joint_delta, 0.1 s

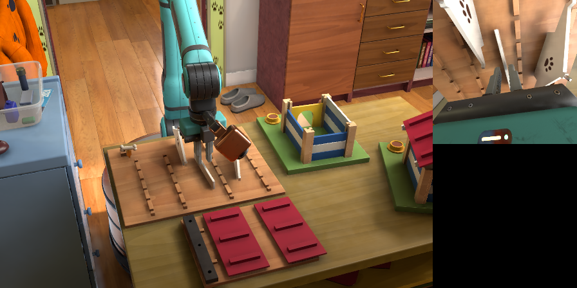R joints 17 -6 115 0 72 -10, 553 -150 61, -1 0 -100, 13 99 0, 17. Camera 1525 -630 839, -73 39 -56, 47 88 -1

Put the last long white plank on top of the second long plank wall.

R500500503500497500500
